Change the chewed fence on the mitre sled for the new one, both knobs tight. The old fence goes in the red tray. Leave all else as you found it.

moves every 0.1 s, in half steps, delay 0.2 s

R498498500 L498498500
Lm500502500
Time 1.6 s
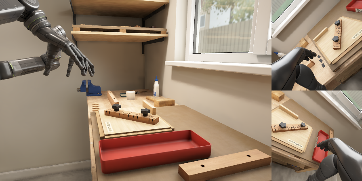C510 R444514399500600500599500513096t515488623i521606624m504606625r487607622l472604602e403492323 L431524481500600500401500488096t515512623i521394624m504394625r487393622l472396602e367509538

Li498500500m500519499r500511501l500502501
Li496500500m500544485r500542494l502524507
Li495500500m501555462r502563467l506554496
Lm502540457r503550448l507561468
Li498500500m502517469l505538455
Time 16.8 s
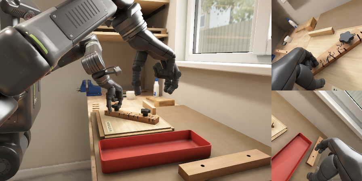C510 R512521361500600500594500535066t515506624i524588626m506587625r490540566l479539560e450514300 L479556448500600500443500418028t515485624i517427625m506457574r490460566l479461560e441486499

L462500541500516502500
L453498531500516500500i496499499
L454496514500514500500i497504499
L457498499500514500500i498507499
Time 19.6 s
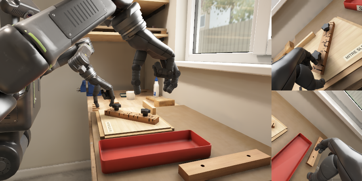C510 R512520361500600500594500535066t515506624i524588626m506587625r490540566l479539560e450514300 L465556454501600500402501482028t515485624i515428624m507457574r490460566l479461560e427488525

L533500503500516500500i500492501
L532500516498516500500i500491501
L527500531498516500500i499490501
L520500543500514500500i499491500
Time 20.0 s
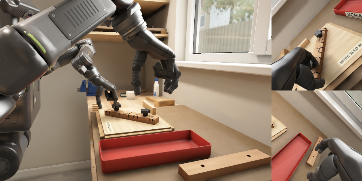C510 R512521361500600500594500535066t515506624i524588626m506587625r490540566l479539560e450514300 L472556451500600500400500496029t515485624i517426625m507457574r490460566l479461560e427490526

L509500551502514500500i498492500
L501502551500512500500i498498500
L511500522500508500500i498504500
L525500493i498507500e517494482
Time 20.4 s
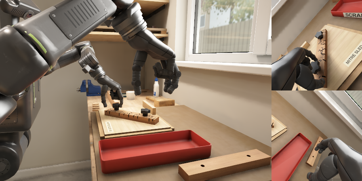C510 R513521361500600500594500535066t515506624i524588626m506587625r490540566l479539560e450514300 L474556457501600500400501506036t515485624i517412626m506457574r490460566l479461560e421493534

L524498480i498507499e523490475
Li499504500
Li500502500
Li501501500
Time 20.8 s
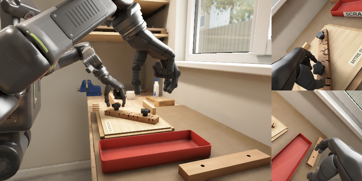C510 R513521361500600500594500535066t515506624i524588626m506587625r490540566l479539560e450515300 L478556456500600500400500509032t515485624i514420625m506457574r490460566l479461560e423492532

L497500505
hold
hold
hold
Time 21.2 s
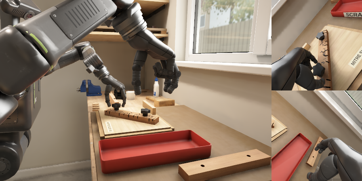C510 R512521362500600500594500535066t515506624i524588626m506587625r490540566l479539560e450514300 L478556457500600500400500509032t515485624i515421625m506457574r490460566l479461560e423493532

L498500502
L498500502
hold
hold
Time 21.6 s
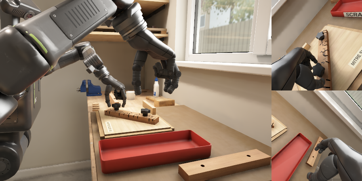C510 R512521361500600500594500535066t515506624i524588626m506587625r490540566l479539560e450514300 L478556457500600500400500508032t515485624i515421625m506457574r490460566l479461560e423493532

Lt500498500i500503500
Lt500495500i500505500
Li500505500
Lt500496500i500505500
Lt500496500i500505500
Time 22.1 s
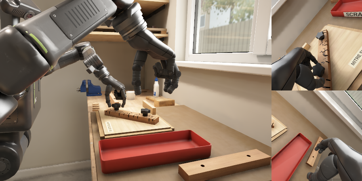C510 R512521361500600500594500535066t515506624i524588626m506587625r490540566l479539560e450514300 L478556457500600500400500508025t515481624i515426625m506457574r490460566l479461560e423493532

Lt500496500i500505500
Lt500497500i500503500
Lt501492498i501508498m500500498r500500498l500500498
Lt501487497i502513497m500500497r500500497l501500497
Lt501486497i502514497m500500497
L498498500500494500500t501485497i501514497m500500497r500500497l501499497
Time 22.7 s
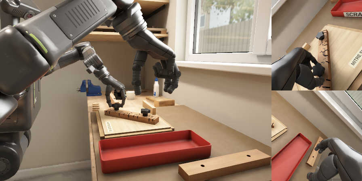C510 R512521361500600500594500535066t515506624i524588626m506587625r490540566l479539560e450514300 L478557457500600500400500508022t515479624i515428625m507457572r490459565l479461558e423493532

L498498500500456500500m500500497r500500497
L498498500500414500500i502514497m500500497l500500498
L498498500500392500500m500500497r500500497l500500498e558470410
L498498500500386500500
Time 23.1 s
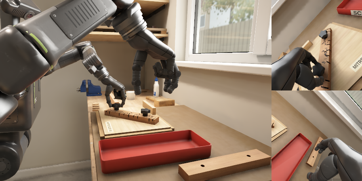C510 R512521361500600500594500535066t515506624i524588626m506587625r490540566l479539560e450514300 L478557457500600500404500471021t514479624i515428625m507457568r490460561l479460555e428491526

L498498502500384500500t503486497m500500497r500500497l500499498e552486403
L498498502500384500500e545492406
L497498503500384502500e530476403
L498498502500384502500i501514497m500499498r499499498l500499498e521476409
